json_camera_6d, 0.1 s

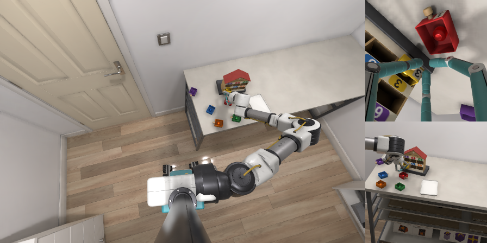R 345 -201 1241, -6 -24 97, -94 34 3, 13, tips 0 -13 200, 11 6 200, -11 7 200. Base. Camera 1154, -1 -36 -93
{"arm": {"position": [0.345, -0.201, 1.241], "rotation": [0.334, 0.910, 0.244, -0.941, 0.338, 0.028], "gripper": 0.013, "thumb": [0.000, -0.013, 0.200], "index": [0.011, 0.006, 0.200], "middle": [-0.011, 0.007, 0.200]}, "base": [0.000, 0.000, 0.000]}

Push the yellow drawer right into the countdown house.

{"arm": {"position": [0.343, -0.219, 1.247], "rotation": [0.333, 0.911, 0.243, -0.941, 0.337, 0.027], "gripper": 0.013, "thumb": [0.000, -0.013, 0.199], "index": [0.011, 0.006, 0.200], "middle": [-0.010, 0.007, 0.200]}, "base": [0.000, 0.000, 0.000]}
